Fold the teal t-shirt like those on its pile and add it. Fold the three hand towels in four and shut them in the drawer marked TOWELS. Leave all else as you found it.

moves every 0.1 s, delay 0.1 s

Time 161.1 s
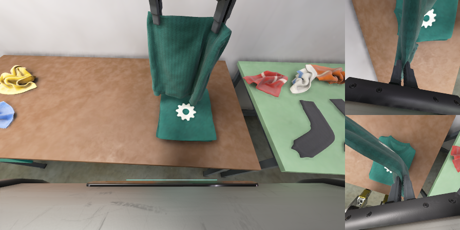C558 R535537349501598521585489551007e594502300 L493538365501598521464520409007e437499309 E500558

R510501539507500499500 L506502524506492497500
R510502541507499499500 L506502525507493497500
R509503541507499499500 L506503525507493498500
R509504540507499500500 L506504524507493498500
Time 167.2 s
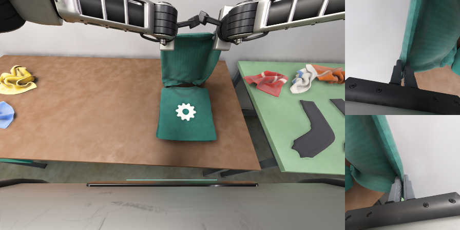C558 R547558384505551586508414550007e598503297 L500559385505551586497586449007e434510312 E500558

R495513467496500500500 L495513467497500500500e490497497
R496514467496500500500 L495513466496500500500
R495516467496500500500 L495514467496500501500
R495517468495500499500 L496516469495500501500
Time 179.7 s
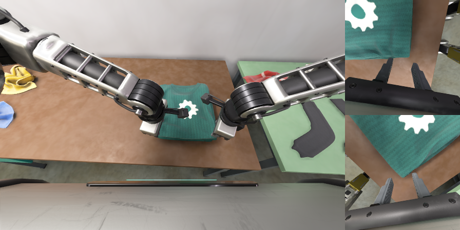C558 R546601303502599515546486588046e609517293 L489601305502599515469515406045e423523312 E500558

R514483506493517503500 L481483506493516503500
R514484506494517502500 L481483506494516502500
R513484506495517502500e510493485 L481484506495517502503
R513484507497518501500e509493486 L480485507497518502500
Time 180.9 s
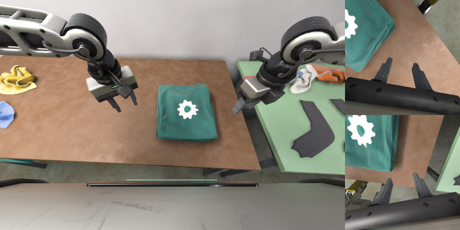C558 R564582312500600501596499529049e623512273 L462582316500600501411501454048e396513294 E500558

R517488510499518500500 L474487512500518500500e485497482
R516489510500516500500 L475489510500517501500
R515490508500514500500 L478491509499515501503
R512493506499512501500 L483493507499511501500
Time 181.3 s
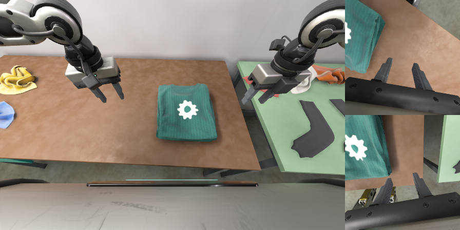C558 R571577316500600501600500504049e625513269 L452577320500600501402501479048e389512286 E500558

R508495505499508500500 L487495506500508500500
R504497503500504500500 L493497503
L498499501500502500500
L500500500
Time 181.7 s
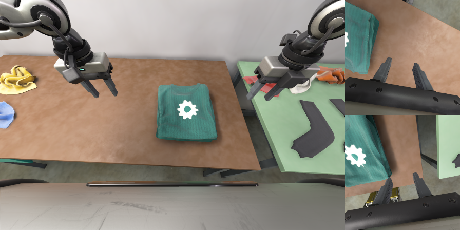C558 R574575317500600500600500494049e626513267 L447575322501600500401501488051e387513283 E500558

hold
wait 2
B496500500
B486500500
B471500500
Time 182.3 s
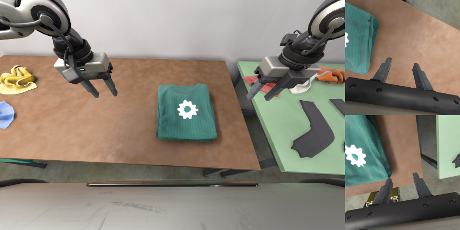C558 R574575317500600500600500494049e626513267 L447575322500600500401500489051e387513283 E500558

B456500501
B446500501
B442500501
B443500500
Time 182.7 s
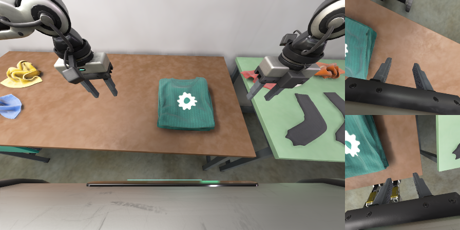C558 R574575317500600500600500494049e626513267 L447575322500600500401500489051e387513283 E500558

B448500500
B458500500
B472500501
B488500501
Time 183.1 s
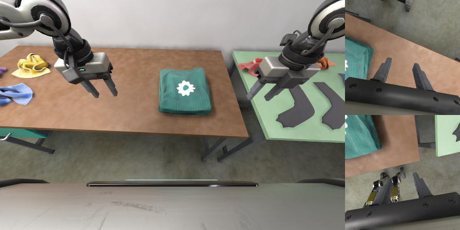C558 R574575317500600500600500494049e626513268 L447575323500600501401501489051e387513284 E500558

B499500503
B502500508
B501500516
B500500524
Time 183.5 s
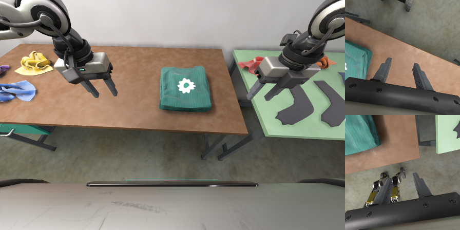C558 R574575317500600500600500494049e626513267 L447575322500600500401500489051e387513282 E500558

L499500499 B500500531
B499500537
B499500543
R500500500 B500500549
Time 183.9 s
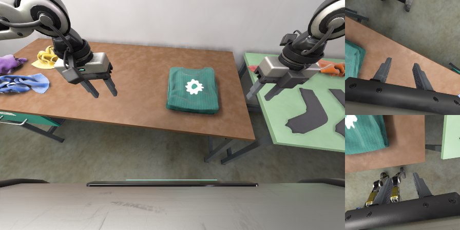C558 R574575317500600500600500494049e626513267 L447575322500600500401500489051e386513283 E500558

L500500499500499500500 B500500555
B500500560
R499500500 B500500565
B500500570
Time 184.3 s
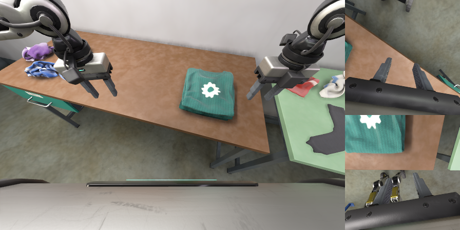C558 R574575317500600500600500494049e626513267 L447575322500600500401500488051e386513282 E500558

L499500500 B500500574
B500500577
B500500580
B500500582
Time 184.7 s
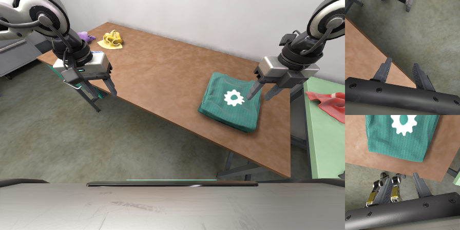C558 R574575318500600500600500494049e626513267 L447575322501600500401501488051e386513282 E500558

B500500584
B500500585
B500500586
B500500586
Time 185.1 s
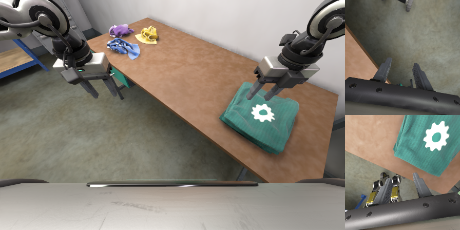C558 R574575318500600500600500494049e626513267 L447575322501600500401501488051e386513282 E500558

B500500586
B500500584
B500500582
B500500580
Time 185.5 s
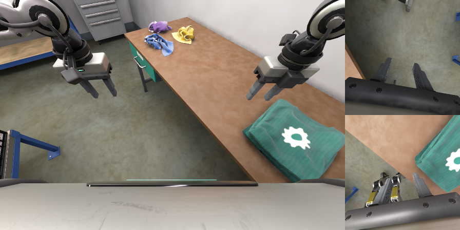C558 R574575318500600500600500494049e626513267 L447575322501600500401501488051e386513282 E500558

B500500577
B500500573
B500500569
B500500565
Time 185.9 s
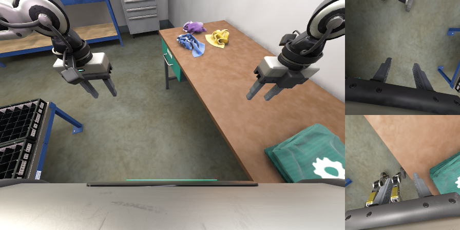C558 R574575318500600500600500494049e626513267 L447575322501600500401501488051e386513282 E500558

B500500560
B500500555
L501500500 B500500549
B500500543
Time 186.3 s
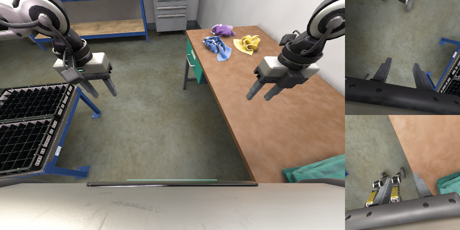C558 R574575318500600500600500494049e626513267 L447575322501600500401501488051e386513282 E500558

B500500536
B500500530
L500500501 B500500523
R501500499 B500500516
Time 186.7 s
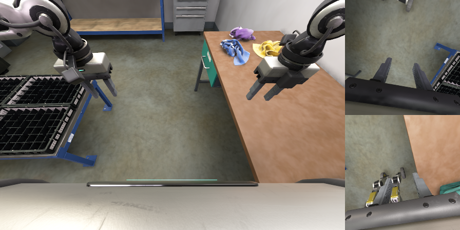C558 R574575318500600500600500494049e626513267 L447575322501600500401501488051e386513283 E500558

L501500501 B500500509
B501500503
B504500500
L500500500 B510500499
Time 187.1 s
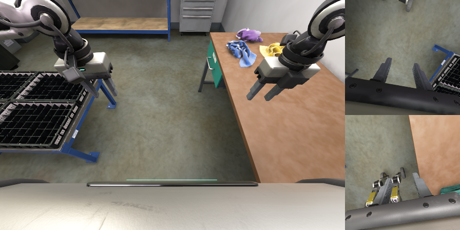C558 R574575317500600500600500494049e626513267 L447575322500600500401501488051e387513283 E500558

B516500500
B521500500
B526500500
B532500500
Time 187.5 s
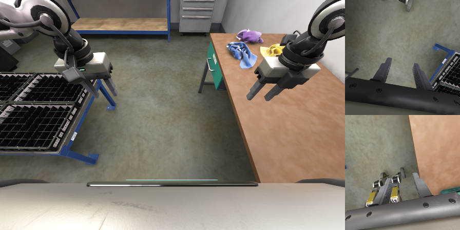C558 R574575317500600500600500494049e626513267 L447575322500600500401500488051e387513283 E500558

B537500500
B541500499
B546500499
B550500500
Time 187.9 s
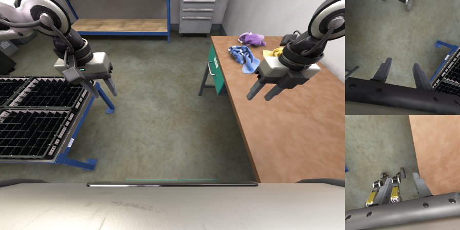C558 R574575317500600500600500494049e626513267 L447575322500600500401500488051e387513283 E500558

B554500500
B558500500
B562500499
B564500499
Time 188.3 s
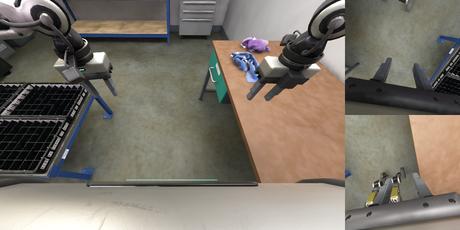C558 R574575317500600500600500494049e626513267 L447575322500600500401500488051e387513283 E500558

B567500499
B570500500
B572500500
B573500499
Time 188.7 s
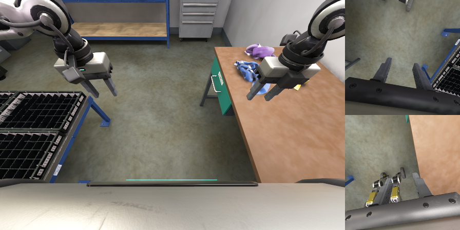C558 R574575317500600500600500494049e626513267 L447575322500600500401500488051e387513283 E500558

B574500499
B575500499
B576500500
B576500500
